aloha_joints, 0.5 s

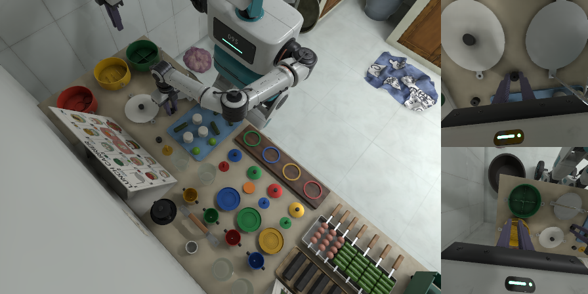R joints 3 113 11 104 116 -97 18, 351 -452 214, 0 0 -100, 0 100 0, 17. L joints 93 -5 -99 79 -85 82 -6, 408 -99 14, 0 0 -100, -100 0 0, 24. Torso joints 276. Base. Camera 750 466 1045, -32 -26 -91, -69 73 4
[1.628, -0.091, -1.724, 1.386, -1.487, 1.428, -0.105, 0.19, 0.056, 1.978, 0.189, 1.819, 2.029, -1.693, 0.306, 0.13, 0.276, 0.000, 0.000, 0.000]

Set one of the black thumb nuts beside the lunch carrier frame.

[1.628, -0.091, -1.724, 1.385, -1.486, 1.429, -0.105, 0.28, 0.064, 1.973, 0.181, 1.821, 2.024, -1.695, 0.313, 0.13, 0.276, 0.000, 0.000, 0.000]
